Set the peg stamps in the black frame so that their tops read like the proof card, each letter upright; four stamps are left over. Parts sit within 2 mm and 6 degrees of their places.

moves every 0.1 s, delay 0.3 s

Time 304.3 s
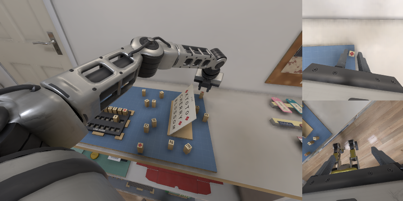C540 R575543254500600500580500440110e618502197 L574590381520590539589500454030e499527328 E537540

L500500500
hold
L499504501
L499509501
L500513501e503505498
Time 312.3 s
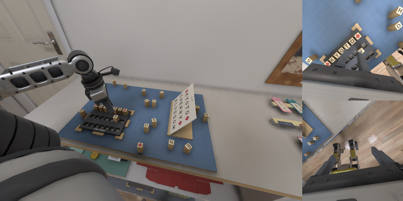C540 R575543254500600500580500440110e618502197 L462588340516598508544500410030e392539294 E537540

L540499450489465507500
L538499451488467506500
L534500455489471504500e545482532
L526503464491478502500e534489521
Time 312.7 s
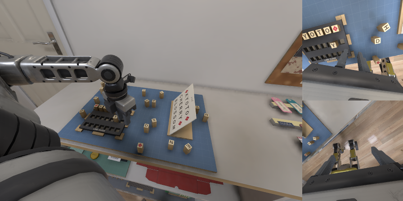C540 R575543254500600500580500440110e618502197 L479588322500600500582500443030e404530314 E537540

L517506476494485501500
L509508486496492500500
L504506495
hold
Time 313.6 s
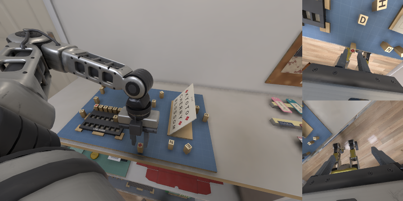C540 R575543254500600500580500440110e618502197 L494591302497599483598500482030e427524331 E537540

L500513500
L500510500
L500505501500500500470
L500502500
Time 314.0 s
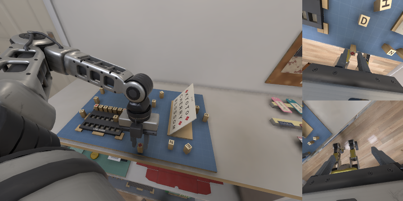C540 R575543254500600500580500440110e618502197 L494595302497599483598500483030e427525331 E537540

hold
hold
L500499500
L500493500
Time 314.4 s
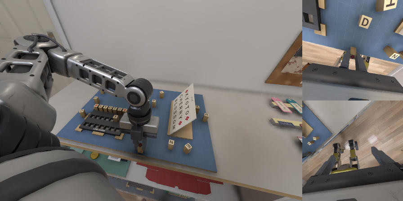C540 R575543254500600500580500440110e618502197 L494597303497599483598500483017e428526332 E537540

L500485500
L500476500
L500472501500499500500
L497477503500495500500
L494486507500489500500
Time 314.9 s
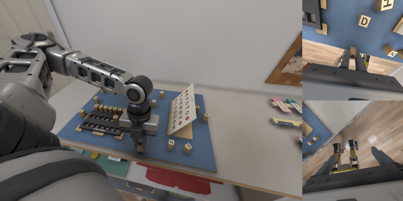C540 R575543253500600500580500440110e618502197 L494595302497599483598500483017e427525331 E537540

L490494513500481500500
L486498520500473500500
L483500525500466500500
L481500527500462500500
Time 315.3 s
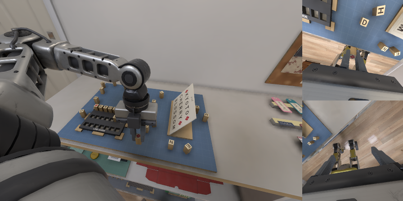C540 R575543254500600500580500440110e618502197 L492584304499599483600500491017e423523329 E537540

L480500528500461500500
L479500529500460500500
L479500529500460501500
L480500529500462501500
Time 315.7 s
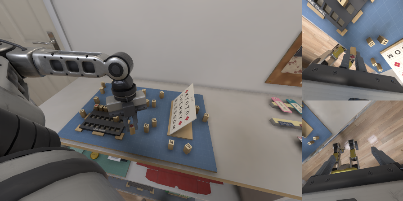C540 R575543254500600500580500440110e618502197 L485584314507599484592500539017e409528319 E537540

L482500526500466500500
L485501521500471500500e492508486
L489505515501480500500e495508491
L493510509501488500500
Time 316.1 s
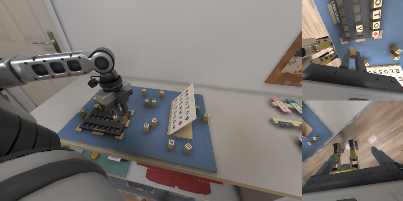C540 R575543254500600500580500440110e618502197 L476584327514599491553500585017e400532308 E537540

L497516504500494500500
L500520501
L500516500
L500508500
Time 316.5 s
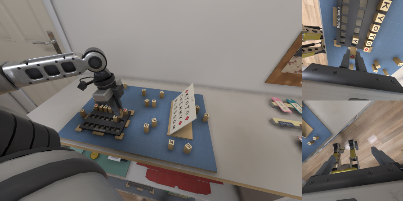C540 R575543253500600500580500440110e618502197 L471586334517599496523500597017e397535304 E537540

L500503500
hold
hold
hold
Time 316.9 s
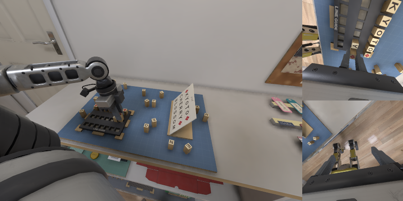C540 R575543254500600500580500440110e618501197 L471592334517598496521500598017e397535304 E537540

L500501500
L500502501
L500505501
L500508500
L500510500
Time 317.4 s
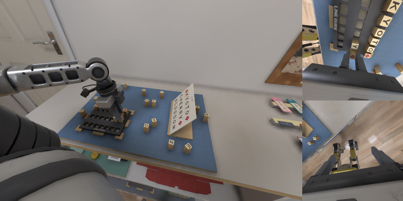C540 R575543254500600500580500440110e618501197 L471593334517598496521500598017e397535304 E537540

L500510500
hold
hold
L500501500500500500513
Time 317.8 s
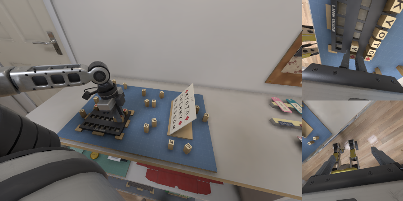C540 R575543254500600500580500440110e618502197 L471597335517598496521500598017e397534304 E537540

hold
hold
hold
L500499500
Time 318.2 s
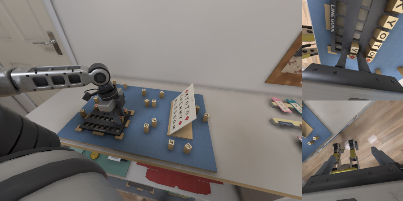C540 R575543254500600500580500440110e618502197 L471597335517598496521500598030e397534304 E537540

L500495500
L500489500
L500483500
L500479501500501501500
L499481508500504501500
L498487517500509501500
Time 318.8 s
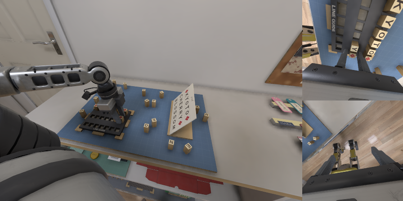C540 R575543254500600500580500440110e618502197 L471596335517598496521500598030e397534304 E537540

L496494530501516503500
L495499542502522504500
L494501552502528504500
L493501558503531504500
